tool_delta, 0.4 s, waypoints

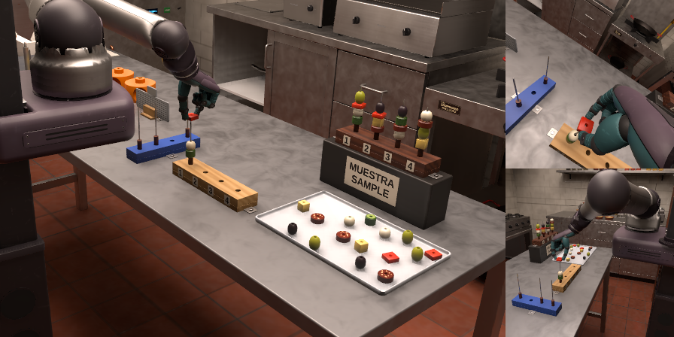R -122 494 1413, -15 98 14, 67 0 74, 11, tips 15 29 124, 15 65 125, 6 44 67, -10 42 60, -21 41 54. Base. Camera 657, 2 41 91, 100 -5 0

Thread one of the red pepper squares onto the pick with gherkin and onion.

R499499506500500500489t500505499i500496499m500500500r500500499l500500500 B500500500
